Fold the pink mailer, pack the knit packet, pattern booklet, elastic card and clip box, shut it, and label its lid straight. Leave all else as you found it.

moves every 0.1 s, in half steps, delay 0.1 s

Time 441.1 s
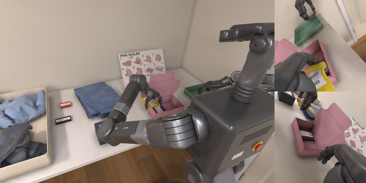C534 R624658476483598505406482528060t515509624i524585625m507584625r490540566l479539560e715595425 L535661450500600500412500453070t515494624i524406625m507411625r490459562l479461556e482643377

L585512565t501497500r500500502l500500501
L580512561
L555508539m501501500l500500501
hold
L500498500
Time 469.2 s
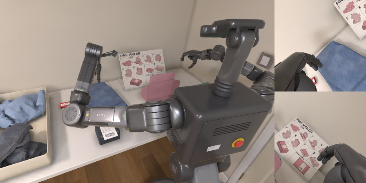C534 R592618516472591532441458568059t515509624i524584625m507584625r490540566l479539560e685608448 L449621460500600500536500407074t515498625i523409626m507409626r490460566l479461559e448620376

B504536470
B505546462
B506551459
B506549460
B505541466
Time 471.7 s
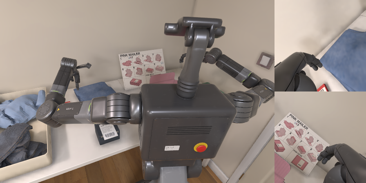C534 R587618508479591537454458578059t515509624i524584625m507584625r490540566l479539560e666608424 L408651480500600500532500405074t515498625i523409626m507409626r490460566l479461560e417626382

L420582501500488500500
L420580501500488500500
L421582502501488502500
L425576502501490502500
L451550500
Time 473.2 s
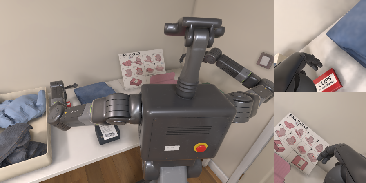C534 R587618508479591536454458578059t515509624i524584625m507584625r490540566l479539560e666608424 L381689480500600500544500410074t515498625i523409626m507409626r490460566l479461560e424636388

L503514498
hold
L502500499
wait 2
Lt500496500i500503500m500505500
hold
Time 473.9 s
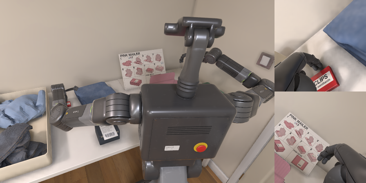C534 R587618508479591537454458578059t515509624i524584625m507584625r490540566l479539560e666608424 L381693480500600500544500410074t515498625i523409626m506409626r490460566l479461560e425637388

Lt500496500i500503500
Lt500496500i500504500m500505500
Lt500496500m500505500
Lt500496500i500503500m500505500
Lt500496500i500504500m500505500
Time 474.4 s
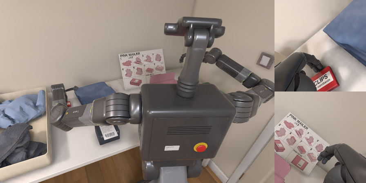C534 R587618508479591536454458578059t515509624i524584625m507584625r490540566l479539560e666608424 L381693480500600500544500410061t515492625i523415626m506416626r490460566l479461560e425637388

Lt500496500i500504500m500505500
Lt500496500i500504500m500505500
Lt500496500i500504500m500505500
Lt500496500i500505500m500505500
Lt500496500i500505500m500506500
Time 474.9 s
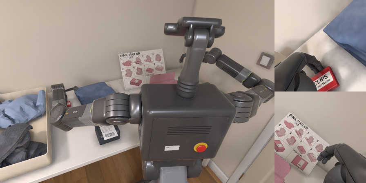C534 R587618508479591537454458578059t515509624i524584625m507584625r490540566l479539560e666608424 L381693480500600500544500410050t515486625i523421626m506422626r490460566l479461560e425637388

Lt500501500i500506500m500501500
Lt500500499i500501500m500501500
Lt500494499i500501499m500503499
Lt500488499i500502499m500505499r500500497l500500498
Lt501486499i500505499m500506498l501500497
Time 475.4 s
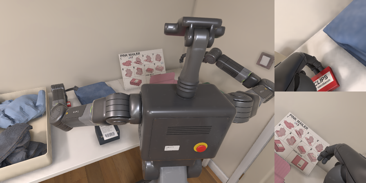C534 R587618508479591536454458578059t515509624i524584625m507584625r490540566l479539560e666608424 L381693480500600500544500410047t515486624i523424625m507424626r490460566l479461559e425637388

Lt501488499
Li500507499m499507498r500500497l501499497
hold
Lr500500497l500500498
Lm500507499r500500497l500500498
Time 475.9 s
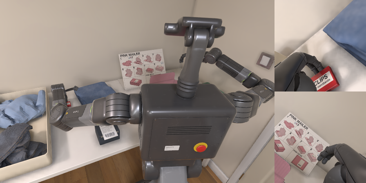C534 R587618508479591536454458578059t515509624i524584625m507584625r490540566l479539560e666608424 L381693480500600500544500410045t515484624i524424625m506424625r491460561l479460555e425637388

hold
L502492499t500488499r499499497l500500498
L502458499
L499420498l500499498
L499392498
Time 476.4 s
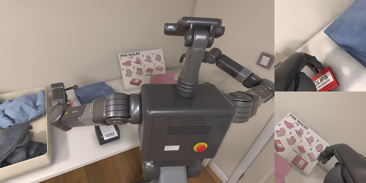C534 R587618509479591536454458578059t515509624i524584625m507584625r490540566l479539560e666608424 L381689480500600500544500410045t515485625i524425625m506425626r490459557l479460552e424637388

L503388498r500499499
L503386498
L502386499
L502386499t501487498r500498499l500499499
L502394499
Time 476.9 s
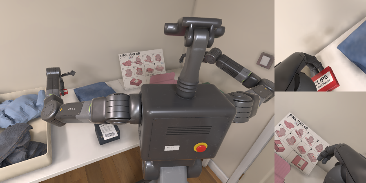C534 R587618508479591537454458578059t515509624i524584625m507584625r490540566l479539560e666608424 L381662480500600500544500410045t515485625i524425625m506425626r490458556l479459551e419628386

L502430499
L500468497
hold
hold
L502498499
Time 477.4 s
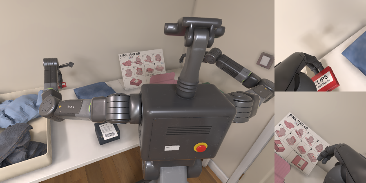C534 R587618508479591536454458578059t515509624i524584625m507584625r490540566l479539560e666608424 L381651480500600500544500410045t515485625i524425625m506425626r490457556l478458550e418623388

B499496504
B497486517
B495471534
B494457550
B493447560
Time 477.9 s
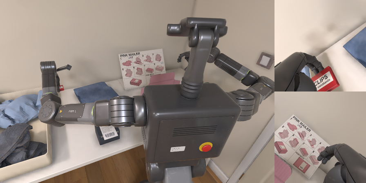C534 R584618510477591535449458575059t515509624i524584625m507584625r490540566l479539560e670608429 L380652468501600500550500413045t515485625i524425625m506425626r490457556l478458550e423623381

B492442565
B492442565
B493449559
B495460547
B496474531
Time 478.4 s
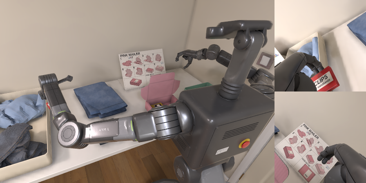C534 R582618515469590529434457562059t515509624i524584625m507584625r490540566l479539560e680608455 L393650429500600500568501427045t515485625i524425625m506425626r490457556l478458550e451623353

B498489513
hold
hold
hold
hold
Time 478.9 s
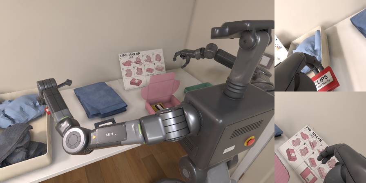C534 R578618516468591528431458559059t515509624i524584625m507584625r490540566l479539560e682608462 L393652422500600500571500429045t515485625i524425625m506425626r490457556l478458550e459623347

hold
hold
hold
Lt502488498i498506499
hold
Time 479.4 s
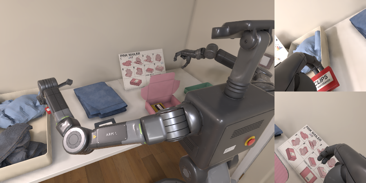C534 R580618516468591528431458559059t515509624i524584625m507584625r490540566l479539560e682608462 L394651423500600500571500429045t515485625i524425625m506425626r490457556l478458550e459623347

hold
L520506493500516500500
L538516488500532500500
L552524483500542500500
L554524483500544500500
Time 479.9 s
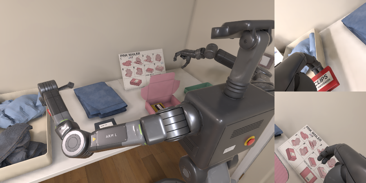C534 R579618516468591528431458559059t515509624i524584625m507584625r490540566l479539560e682608462 L398654421500600500561500421045t517485624i523425625m506425626r490457556l478458550e459624344

L564524489500544500500t499488498
L569520497500540500500
L582516508500532500500
L592512516500526500500
L603510525500520500500
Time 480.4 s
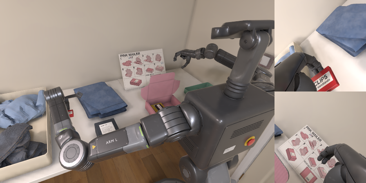C534 R579618516468591528431458559059t515509624i524584625m507584625r490540566l479539560e682608462 L414659421499600500533500405045t515485624i523425625m506425626r490457556l478458550e461625334

L612508531502520499500i500505500
L621508532500520497500
L621510532499520498500
L620510530500518500500
L619510533500518500500
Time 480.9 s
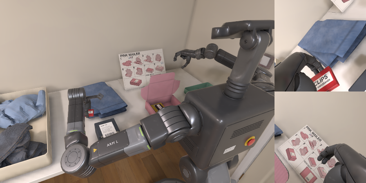C534 R579618516468591528431458559059t515509624i524584625m507584625r490540566l479539560e682608462 L441662429500600500516500401045t515485624i523425626m506425626r490457556l478458550e463628331

L619510533502520499500
L619508533499520498500
L620510530499520498500
L621510532500520500500
L618510532502520499500
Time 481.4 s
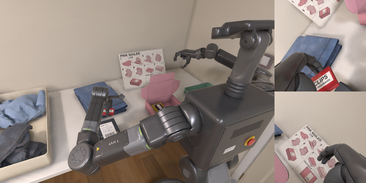C534 R580618516468591528431458559059t515509624i524584625m507584625r490540566l479539560e682608462 L470665437500600500500500400045t515485624i523425626m506425626r490457556l478458550e465636337

L618508532502518499500
L621508532502518499500
L621510532500520500500
L619510533500520500500
L619510533500518500500
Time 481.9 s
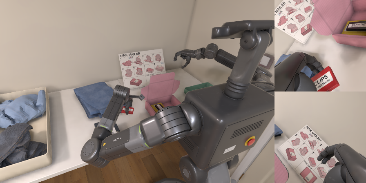C534 R580618516468591528431458559059t515509624i524584625m507584625r490540566l479539560e682608462 L499668446500600500484500401045t515485624i523425626m506425626r490457556l478458550e470645351

L616508536
L614506539
L611504546502488499500
L610502552502474499500
L611500556500466500500
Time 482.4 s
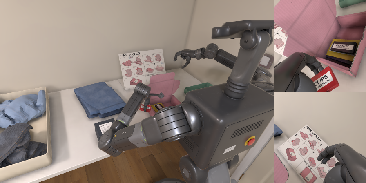C534 R580618516468591528431458559059t515509624i524584625m507584625r490540566l479539560e682608462 L526670456500600500483500402045t515485624i523425626m506425626r490457556l478458550e482654370

L609498557500464500500
L609500557500464500500e595504592
L608500556502464499500e590488588
L607500557502464499500e596482584
L605500555500464500500e606478577
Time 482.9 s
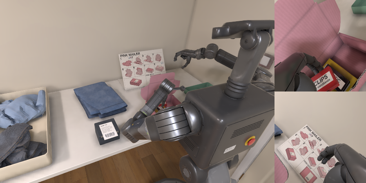C534 R580618516468591528431458559059t515509624i524584625m507584625r490540566l479539560e682608462 L553670471500600500513500401045t515485624i523425626m506425626r490457556l478458550e504657393

L608500556500464500500t499488499e600460579
L603498552501468502500e584442578
L566498534503478500500e551454552
L526498513
hold
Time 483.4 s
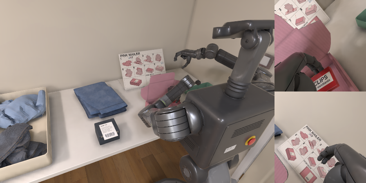C534 R580618517468591528431458559059t515509624i524584625m507584625r490540566l479539560e682608462 L575671483499600500536500407045t514485624i523425626m506425626r490457556l478458550e525648411

hold
hold
hold
hold
L498498497
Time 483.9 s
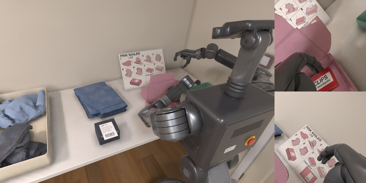C534 R580618516468591528431458559059t515509624i524584625m507584625r490540566l479539560e682608462 L574671483500600500536500407045t514485624i523425626m506425626r490457556l478458550e525648411

hold
L496498498
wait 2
Lt501487498m500506498
L498514497e494496502
L495546496e480496499
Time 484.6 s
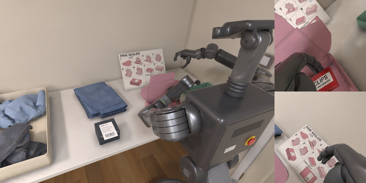C534 R580618516468591528431458559059t515509624i524584625m507584625r490540566l479539560e682608462 L574671483500600500536500407045t514485624i523425626m506425626r490457556l478458550e525648411

L492574496e470494499
L493586497e471492501
L493572497e478490503
L496548498e486490505
L498526497e493492505
